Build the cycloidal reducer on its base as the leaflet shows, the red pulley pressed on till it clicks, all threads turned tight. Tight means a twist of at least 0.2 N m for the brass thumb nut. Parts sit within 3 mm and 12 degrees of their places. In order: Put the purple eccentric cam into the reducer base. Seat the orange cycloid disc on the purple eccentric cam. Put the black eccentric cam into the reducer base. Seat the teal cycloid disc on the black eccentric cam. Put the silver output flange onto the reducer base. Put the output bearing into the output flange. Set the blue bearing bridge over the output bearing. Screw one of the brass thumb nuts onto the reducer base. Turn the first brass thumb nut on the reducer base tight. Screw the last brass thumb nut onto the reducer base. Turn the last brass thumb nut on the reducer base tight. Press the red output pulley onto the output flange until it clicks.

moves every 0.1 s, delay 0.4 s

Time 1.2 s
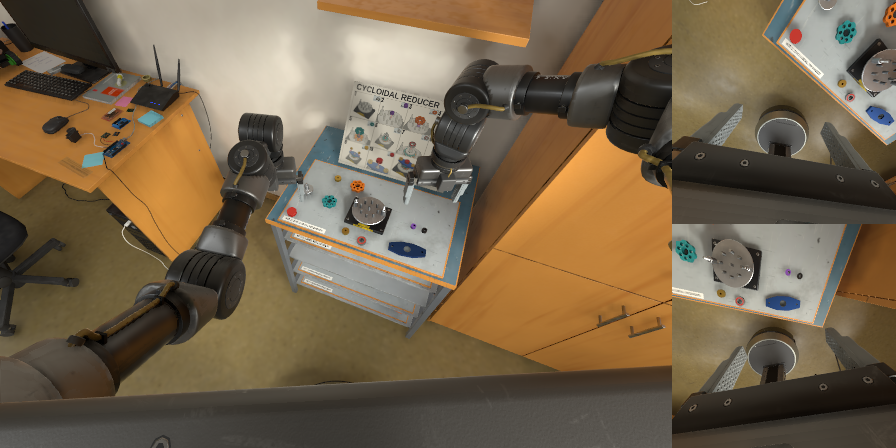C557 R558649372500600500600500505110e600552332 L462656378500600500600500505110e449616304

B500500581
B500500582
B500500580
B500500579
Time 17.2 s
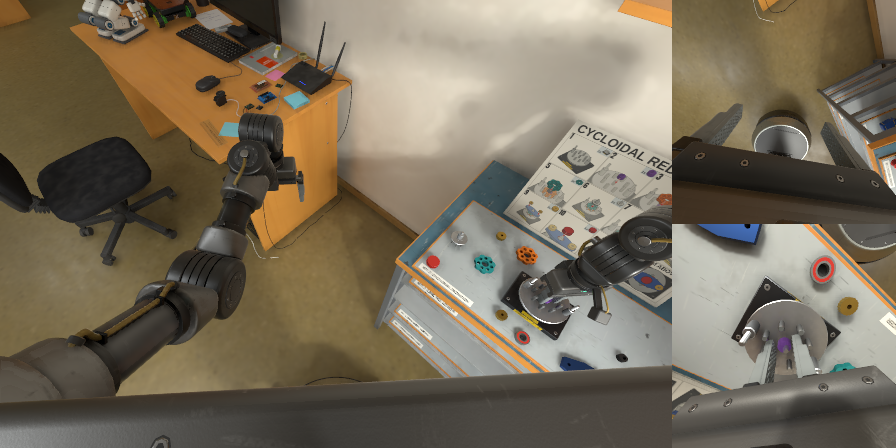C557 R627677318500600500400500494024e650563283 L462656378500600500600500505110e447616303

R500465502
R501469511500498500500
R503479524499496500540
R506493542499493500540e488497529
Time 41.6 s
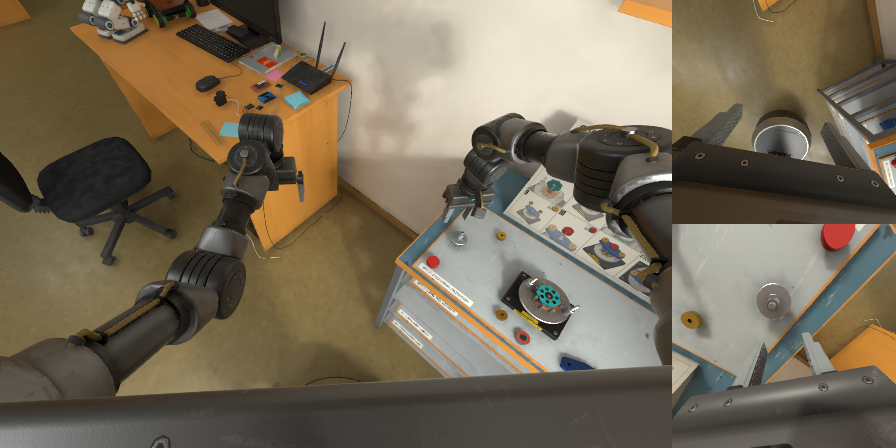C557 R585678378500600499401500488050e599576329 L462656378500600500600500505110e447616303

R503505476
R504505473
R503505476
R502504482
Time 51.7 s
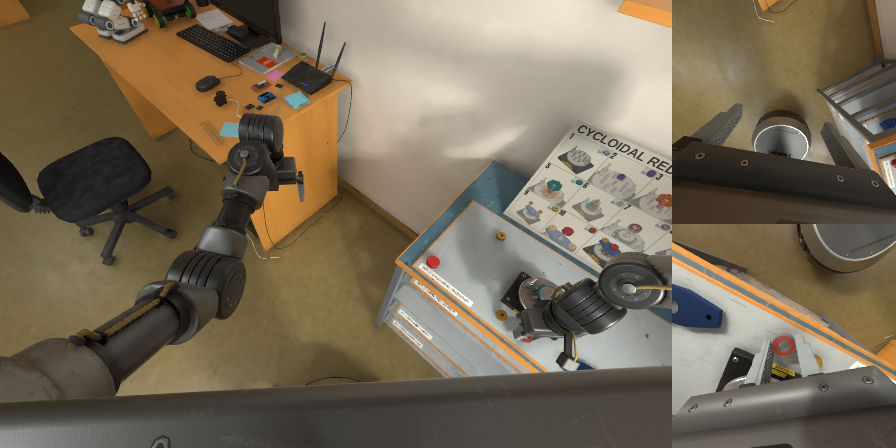C557 R611682299500600500400500505031e651569278 L462656378500600500600500505110e447616303

R526484533
R521497526
R511506515
R504508507e498499507
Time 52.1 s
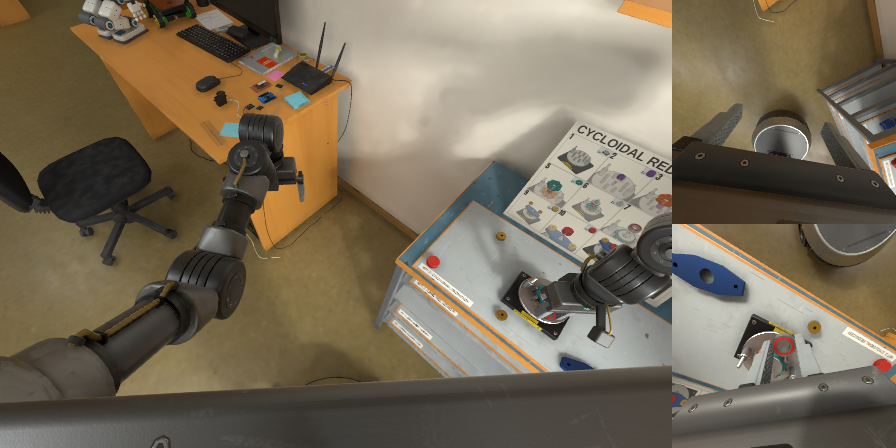C557 R618664308500600501400500505031e654559274 L462656378500600500600500505110e447616303

R501506501e499498504
Re500498501
hold
hold
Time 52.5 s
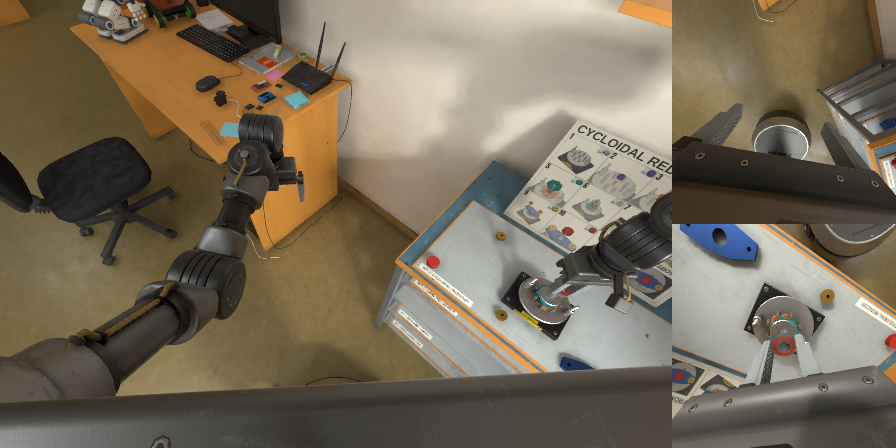C557 R626661318500600500400500505031e654558276 L462656378500600500600500505110e447616303

R500502499
R499505499
R499506500
R500506500
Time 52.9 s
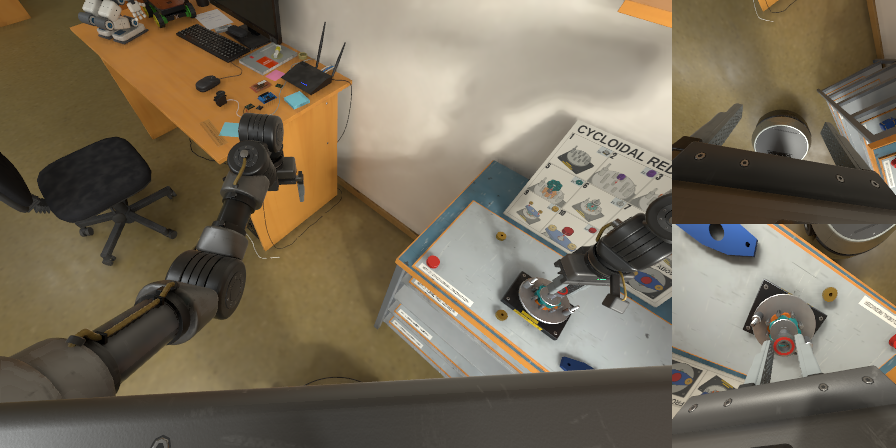C557 R626663319500600500400500505031e653558277 L462656378500600500600500505110e447616303

R500505500
R500504499
R500504499
R500504500
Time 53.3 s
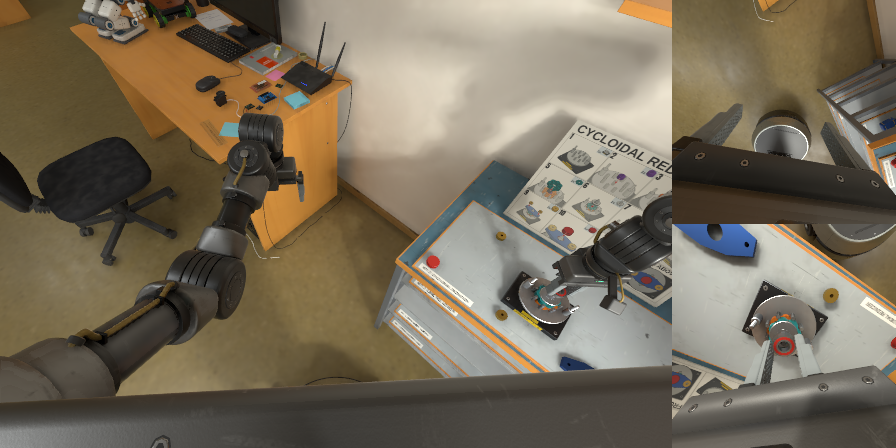C557 R626665319500600500400500505031e653558278 L462656378500600500600500505110e447616303

hold
hold
hold
hold
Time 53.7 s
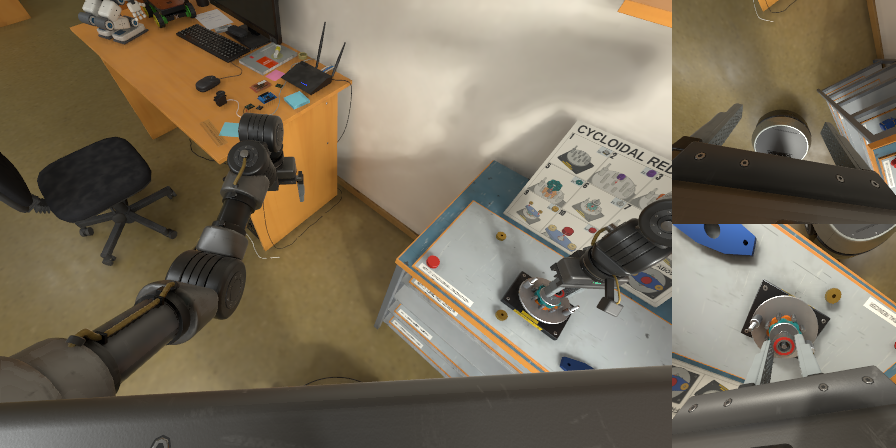C557 R627667318500600500400500505031e653559278 L462656378500600500600500505110e447616303

R499502500
R499506500
R500508500
R501507500
R500505500
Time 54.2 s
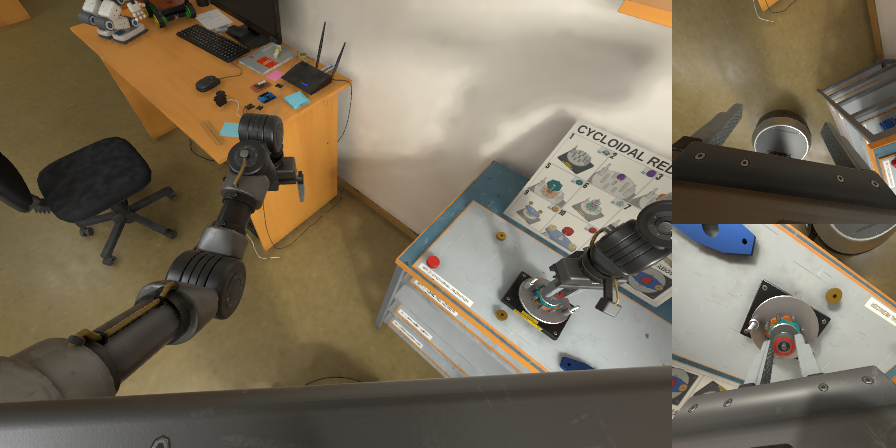C557 R626667319500600500400500505031e653560278 L462656378500600500600500505110e447616303

R499503499500500500510
hold
R500500500
hold
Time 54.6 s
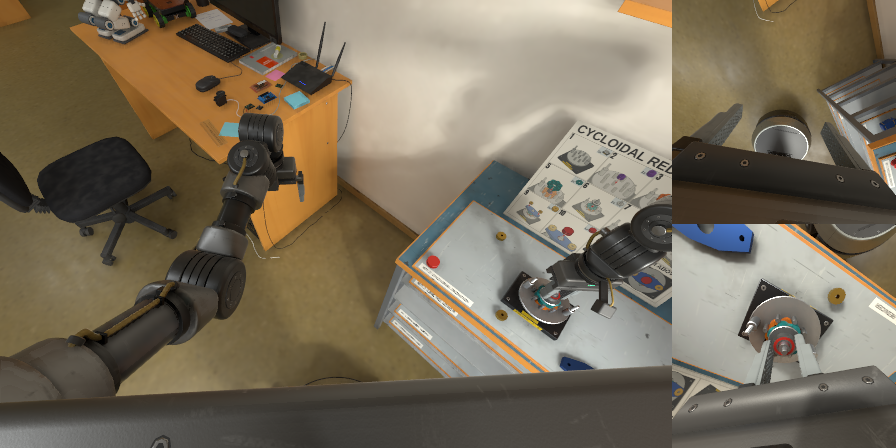C557 R627670319500600500400500505031e652561279 L462656378500600500600500505110e447616303

hold
hold
R500494500
R500487499
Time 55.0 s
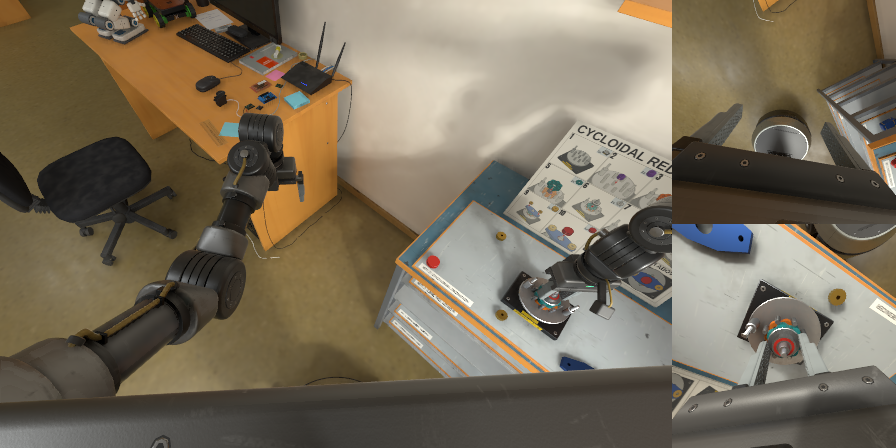C557 R626671319500600500400500505041e652561280 L462656378500600500600500505110e447616303

R500479497500499500500
R502475493500496500527
R506480482500488500500
R511489468500480500500
R515496457500474500500
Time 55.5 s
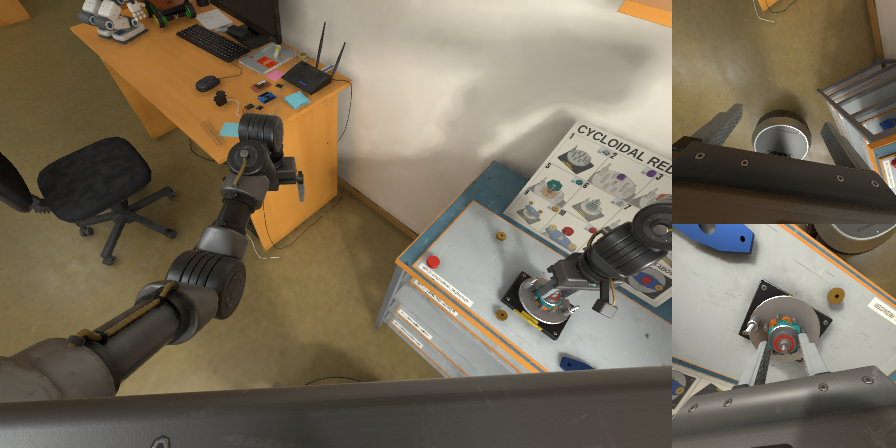C557 R626668319500600500400500505041e652560279 L462656378500600500600500505110e447616303

R517501453500471500500
R516509452499470500500
R515518454500469500500
R515526457500468501500
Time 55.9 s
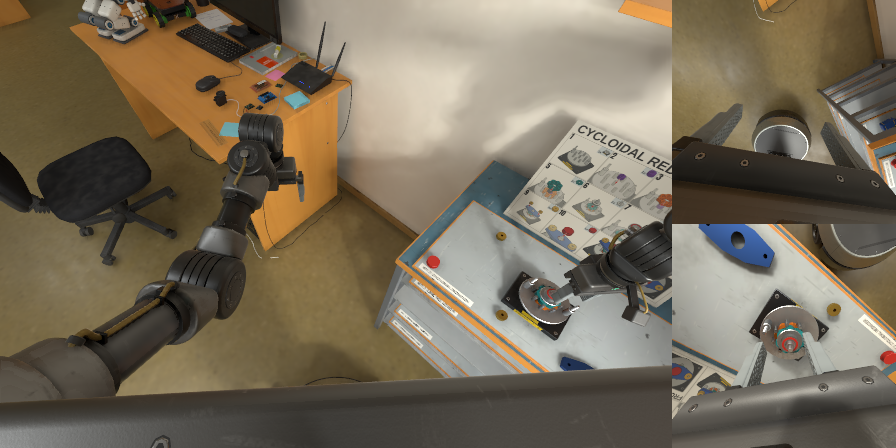C557 R629661311500600500401500489059e656556269 L462656378500600500600500505110e447616303

R515531458500468500500
R513531466500474500500
R509527475500481500500
R504519488500490500500
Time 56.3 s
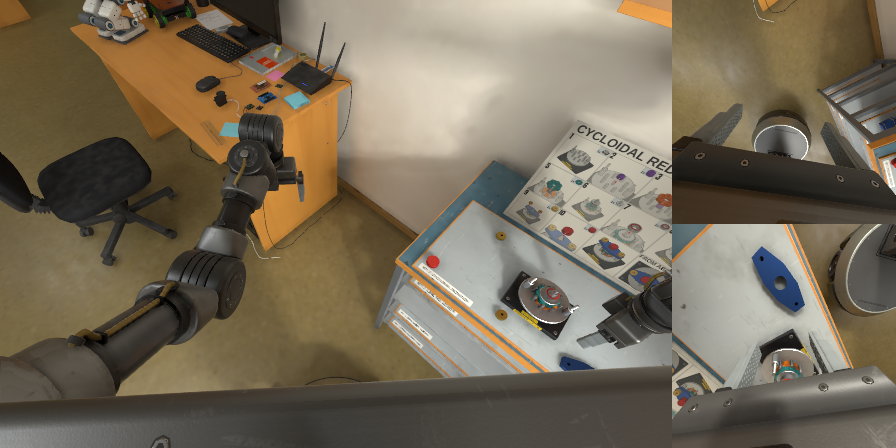C557 R636664292500600500414500448068e659552254 L462656378500600500600500505110e447616303

R501512495500496500500
R500505500
hold
R499500500
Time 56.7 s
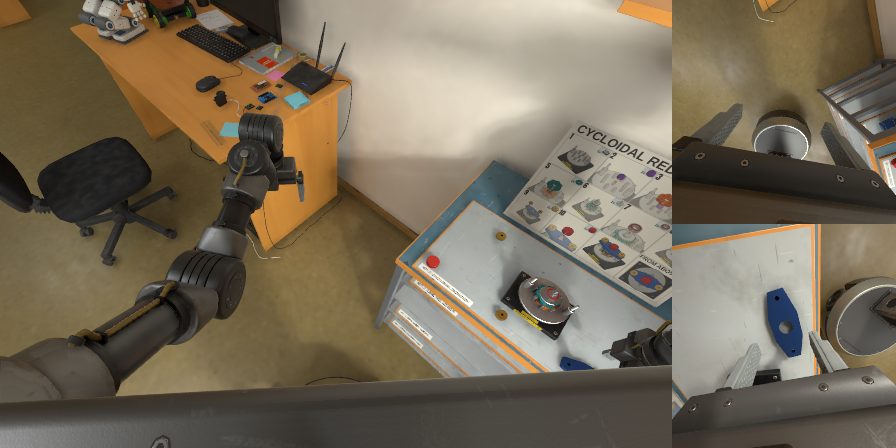C557 R641677278500600500439500420068e659553252 L462656378500600500600500505110e447616303

hold
hold
R499503501
R499508500
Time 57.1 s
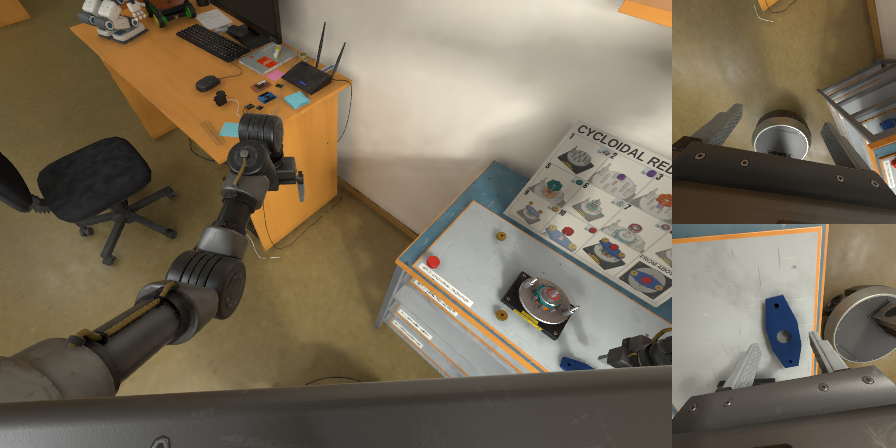C557 R641680276500600500442500418068e659555254 L462656378500600500600500505110e447616303

R500513500
R501516500
R500514500
R500509499
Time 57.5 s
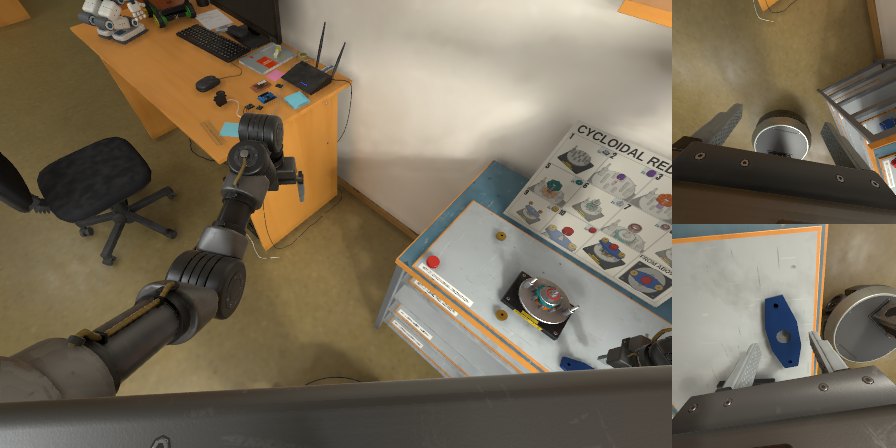C557 R641681277500600500442500418068e659555254 L462656378500600500600500505110e447616303

R499504499
hold
hold
R500499500500500500460
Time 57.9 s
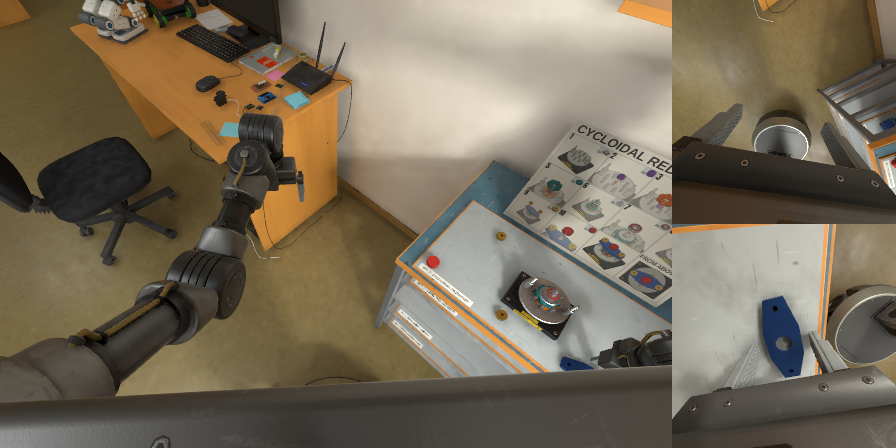C557 R641686277500600500442500418068e658559258 L462656378500600500600500505110e447616303

R500500500500500500460
R500500500500500500460
R500500500500500500460
R500500500500500500490
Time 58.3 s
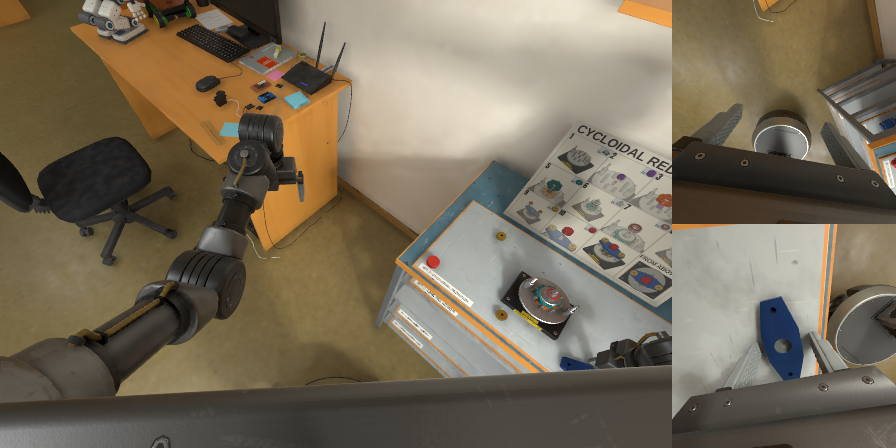C557 R641687276500600500442500418068e658560259 L462656378500600500600500505110e447616303

R500500500500500500490
R500500500500500500490
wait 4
R500492501
R499483503
R496470510500502500500
R492460519500503500500
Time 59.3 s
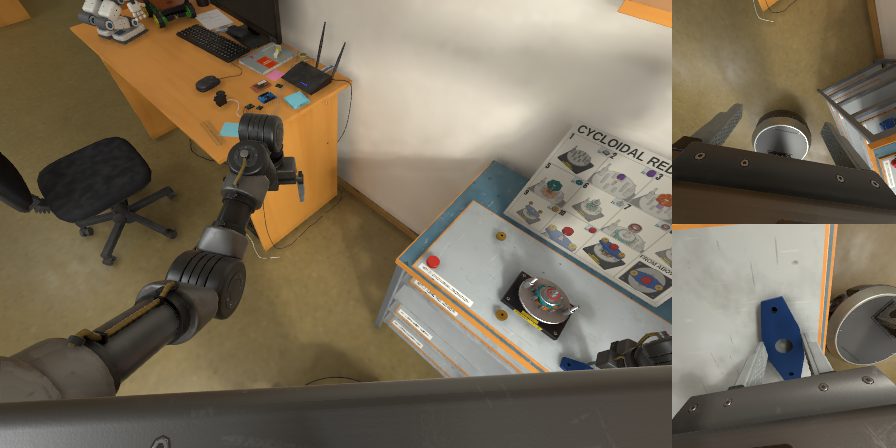C557 R641688276500600500442500418048e658560259 L462656378500600500600500505110e447616303

R489453529500504500500
R487453537500505500500
R486464539500505500500
R485475542500505500500
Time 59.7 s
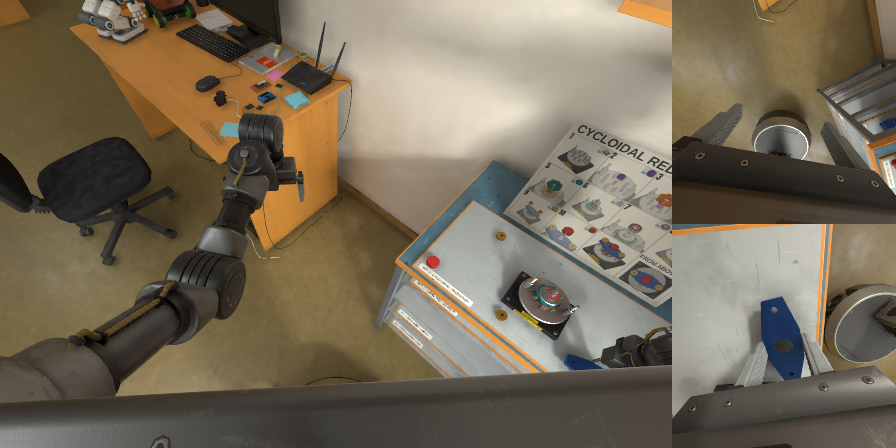C557 R640681278500600500441500419048e658556255 L462656378500600500600500505110e447616303

R483488546499504500500
R482495552499504500500
R482501549500504500500
R485504540500504500500e489509538
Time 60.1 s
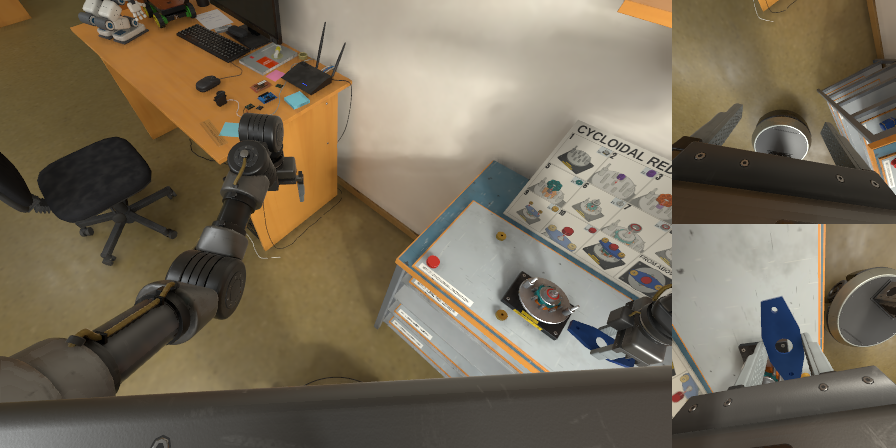C557 R636663292500600501436501423048e659551253 L462656378500600500600500505110e447616303

R491506525
R496507511
R499506501
hold
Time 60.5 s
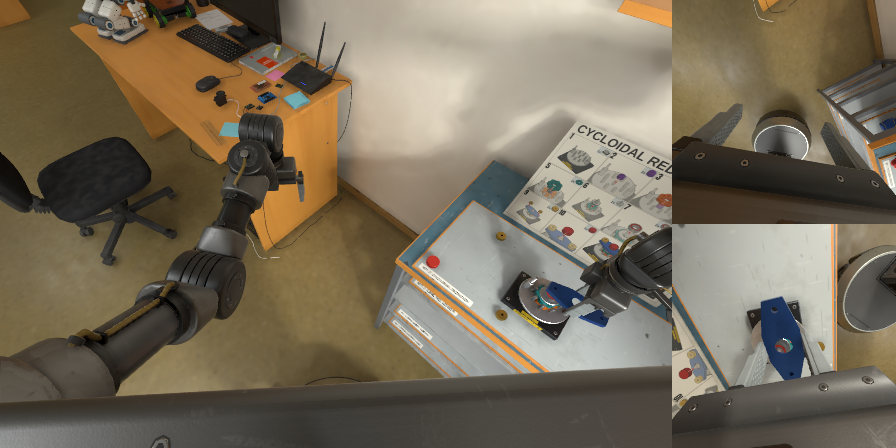C557 R629660312500600500432499427048e656557269 L462656378500600500600500505110e447616303

hold
hold
R500501500
R500502500
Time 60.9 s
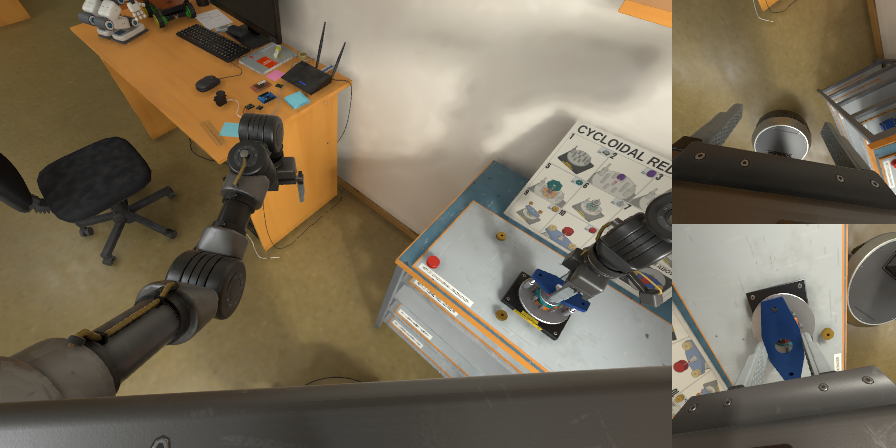C557 R626663319500600500430499428048e653559277 L462656378500600500600500505110e447616303

R500503500
R500504500
R500504500
R500503500
